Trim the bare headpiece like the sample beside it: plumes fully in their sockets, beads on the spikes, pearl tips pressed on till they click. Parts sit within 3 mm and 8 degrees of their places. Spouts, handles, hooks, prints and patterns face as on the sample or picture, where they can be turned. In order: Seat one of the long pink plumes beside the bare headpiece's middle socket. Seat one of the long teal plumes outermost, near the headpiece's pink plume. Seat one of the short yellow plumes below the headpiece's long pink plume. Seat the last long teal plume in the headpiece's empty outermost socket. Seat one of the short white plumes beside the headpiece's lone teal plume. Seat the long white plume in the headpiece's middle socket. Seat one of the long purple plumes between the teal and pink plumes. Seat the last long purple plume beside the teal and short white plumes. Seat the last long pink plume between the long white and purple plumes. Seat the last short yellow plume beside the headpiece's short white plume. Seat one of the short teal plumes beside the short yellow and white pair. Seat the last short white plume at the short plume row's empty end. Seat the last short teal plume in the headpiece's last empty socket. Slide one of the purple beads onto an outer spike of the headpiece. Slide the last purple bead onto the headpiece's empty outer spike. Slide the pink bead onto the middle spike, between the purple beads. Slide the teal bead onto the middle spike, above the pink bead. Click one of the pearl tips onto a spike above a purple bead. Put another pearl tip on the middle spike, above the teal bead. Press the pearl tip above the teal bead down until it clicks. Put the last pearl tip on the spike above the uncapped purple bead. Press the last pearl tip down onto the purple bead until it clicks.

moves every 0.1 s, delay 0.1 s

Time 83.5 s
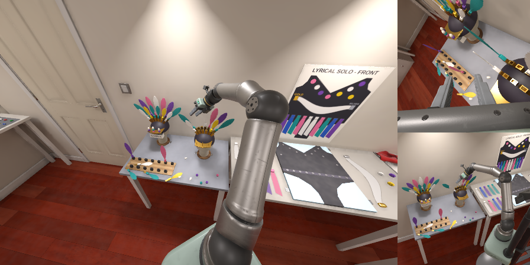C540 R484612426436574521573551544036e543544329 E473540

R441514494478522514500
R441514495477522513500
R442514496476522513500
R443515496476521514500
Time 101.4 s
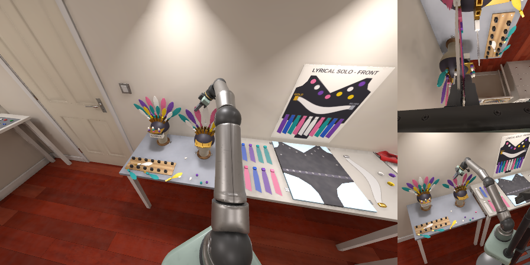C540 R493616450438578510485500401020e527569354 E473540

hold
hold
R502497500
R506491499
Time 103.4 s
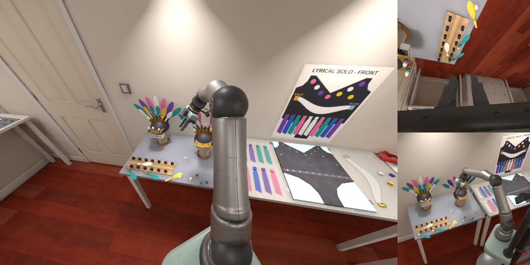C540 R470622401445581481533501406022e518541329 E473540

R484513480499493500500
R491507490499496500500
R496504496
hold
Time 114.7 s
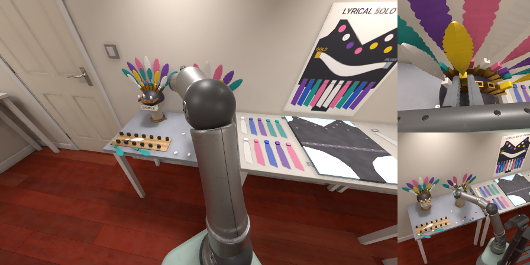C540 R498580438534552578591462486012e506530308 E473540

R505514500
R505512500
hold
hold
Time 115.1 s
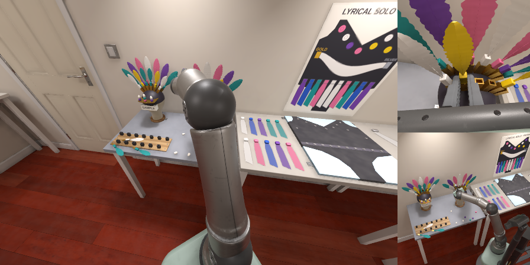C540 R499582438533551579591462486012e506530308 E473540

R502507501
R501505501
R500502501
R500500500498501500510
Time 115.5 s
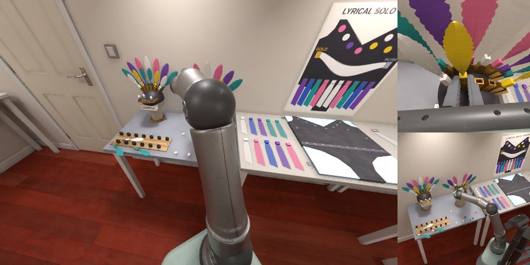C540 R499582438534552578591462486012e505530308 E473540

R500499500499500500507
hold
hold
hold
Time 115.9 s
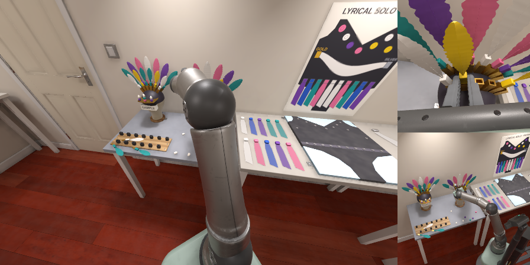C540 R499582438534553578591462486013e506530308 E473540

hold
R499500499
R498498496
R496494491
R490487480498498498500
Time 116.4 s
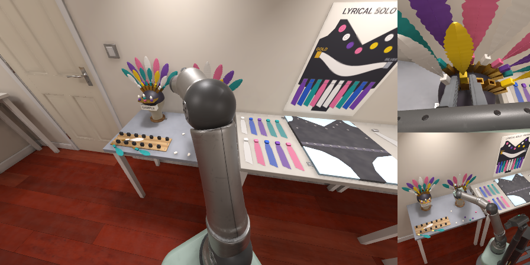C540 R498581437534553578591462486019e506530307 E473540

R484480470496495496500
R478474464494490492500
R472474463491485487500
R465475466489481484500
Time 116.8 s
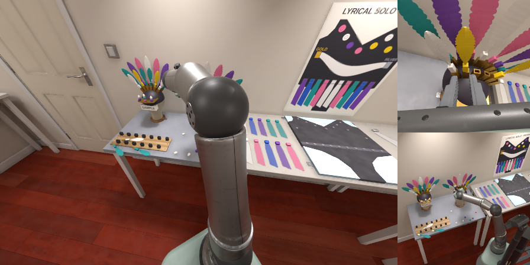C540 R490572423530555578588453499019e510525295 E473540

R459479469488479483500
R457486475488478482500
R456492479489477482500
R456498483490477483500
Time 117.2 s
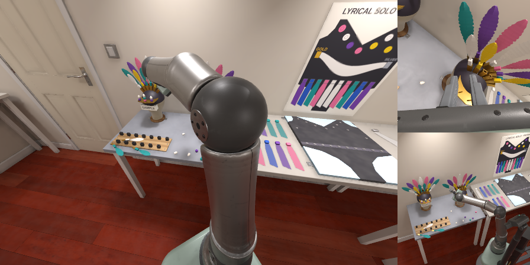C540 R473564410521562576567434535019e510524290 E473540

R457502485491476483500
R458507488492475483500
R460511488493475483500
R462514489493475483500
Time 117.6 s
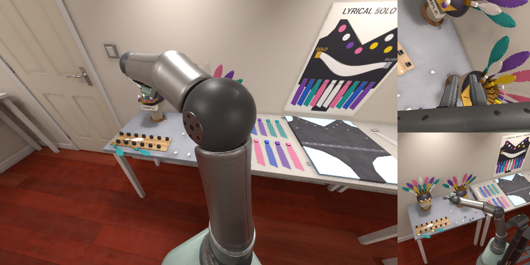C540 R454565404510567573530428562019e506525293 E473540

R463516490494475484500
R464517491495474484500
R465519490496474484500
R466521491497474485500
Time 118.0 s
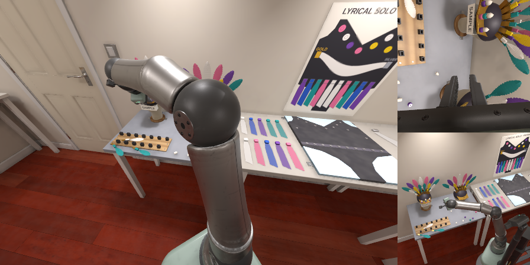C540 R437573399500572569485432571019e502527296 E473540

R467522491497473486500
R469523492498473486500
R470524492499472486500
R470525491500472486500
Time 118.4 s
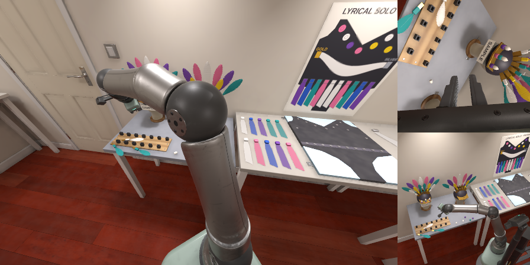C540 R423583395489576565443442558019e499529301 E473540

R470526492500472486500
R470527492501472487500
R471528493502472488500
R471529493503472488500
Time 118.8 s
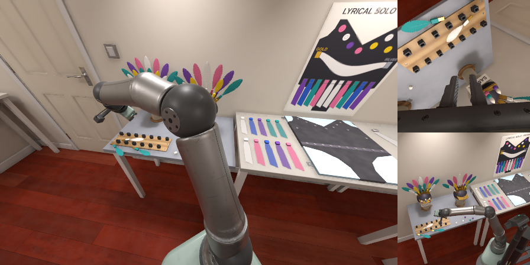C540 R411593392480578559416455531019e496532305 E473540

R470531494504472488500
R469532494504472489500
R470534495505471490500
R470537497506471490500
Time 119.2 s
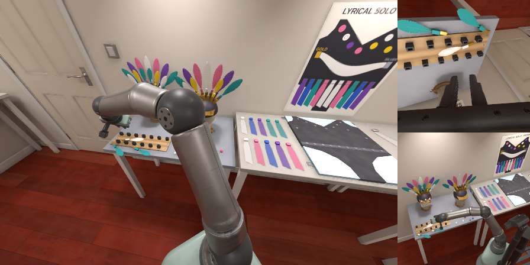C540 R396608388469580552405474484019e490539316 E473540

R469539497506472491500
R467542500507472492500
R468544504507473492500
R471543507507477494500
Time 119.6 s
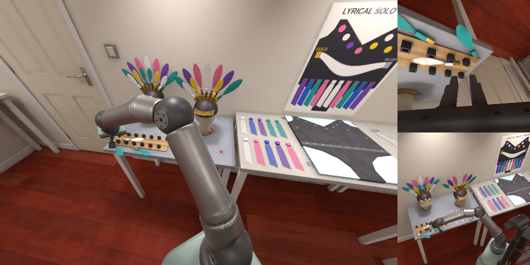C540 R384624388460580545416488448019e484547324 E473540

R476536509506482496500
R484524507504488497500
R492514506502494499500
R497505503
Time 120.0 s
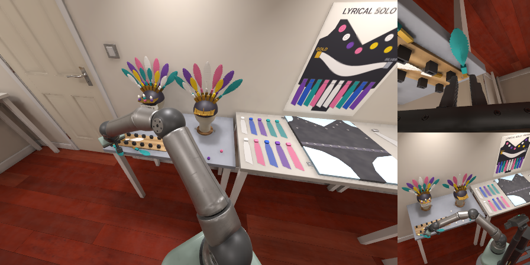C540 R374640391455580540433499426019e478560333 E473540

R499502501
R500500499500500500500
hold
hold
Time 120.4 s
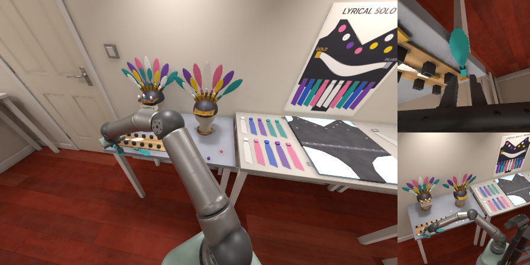C540 R373641391454579540435500424019e477561334 E473540

hold
R498503501501500501500
R497506503502500502500
R495511504502500502500
R493514506502499503500
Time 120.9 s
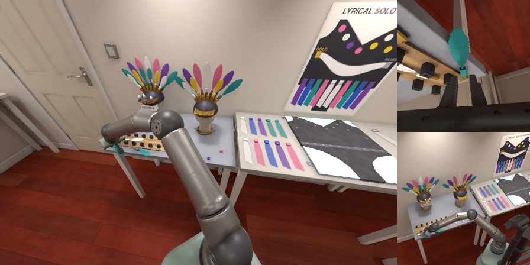C540 R372643392453578541435500424019e475562334 E473540

R491514506
R493511507501500501500
R494509505
R496506504
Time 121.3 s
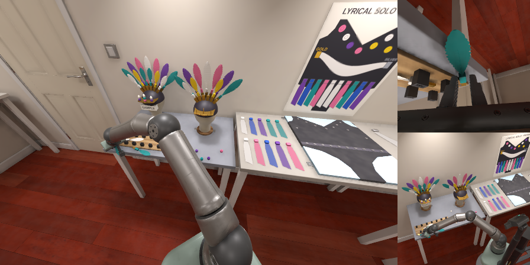C540 R369648395450576542435500424019e473566335 E473540

R498503502
hold
R500500500500500500481
hold
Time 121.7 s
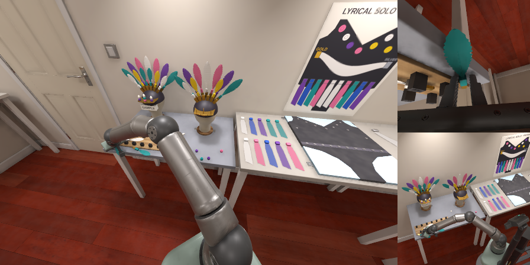C540 R368650396450576542435500424019e472568336 E473540

R500500500
hold
hold
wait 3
R500495500
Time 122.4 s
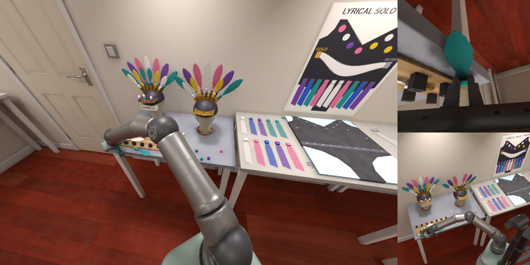C540 R368650396450576542435500424012e472568336 E473540

R500487500
R501475500500502501500
R502465501498505502500
R506455502495511504500
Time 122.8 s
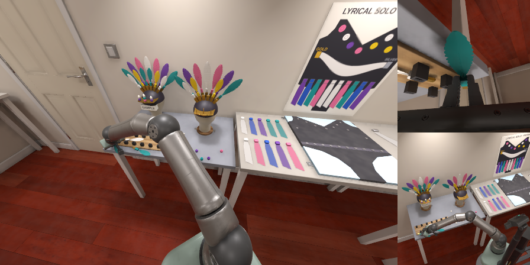C540 R368644396450575543434499425012e473565335 E473540

R512449505493517506500
R517447506492522508500
R523449507491524509500
R527452507491525510500
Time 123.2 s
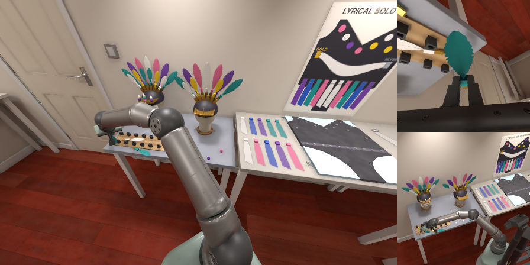C540 R374620398455576548416484448012e480553328 E473540

R530456508491527511500
R531461508491527511500
R533463508492527512500
R534466508493527512500
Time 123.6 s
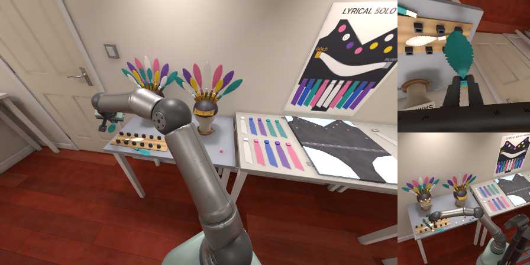C540 R386603401462576553408466482012e484546323 E473540

R534469507494527513500
R534472507494527513500
R535473506494527513500
R535475506495527514500
